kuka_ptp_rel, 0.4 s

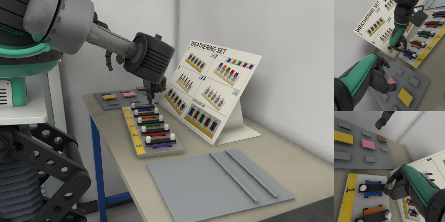R joints 70 -7 -89 67 45 -51 32, 457 245 52, 0 0 -100, 63 78 0, 4, tips 15 32 124, 16 57 126, 7 45 66, -10 42 58, -22 41 53. L joints 89 109 -97 124 98 -42 -22, 371 386 155, 0 0 -100, -86 50 0, 35, tips 15 -12 124, 15 -81 126, 7 -43 74, -10 -40 66, -21 -39 60. Torso joints 261. Base. Camera 65 -768 413, 39 85 -35, 91 -41 0

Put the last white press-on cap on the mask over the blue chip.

R: PTP_REL {A1 -0.54, A2 -0.34, A3 -0.24, A4 -0.99, A5 -0.26, A6 0.74, A7 -0.27}
R: GRIP(0.0)
L: GRIP(35.4)
